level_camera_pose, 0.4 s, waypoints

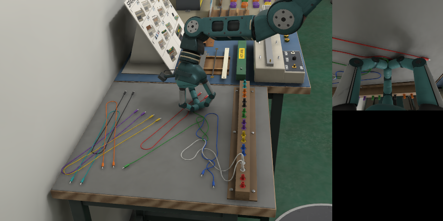R 63 678 1059, 21 97 -7, 75 -12 65, 2, tips 0 -10 136, 9 5 136, -6 4 135. Base. Camera 677, -3 54 84, 100 6 0
R516669515521597493575488565002t500500500i500500500m500500500 B500500500

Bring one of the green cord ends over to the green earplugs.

R516669515522597493575488565000t500506496i492496495m506497496
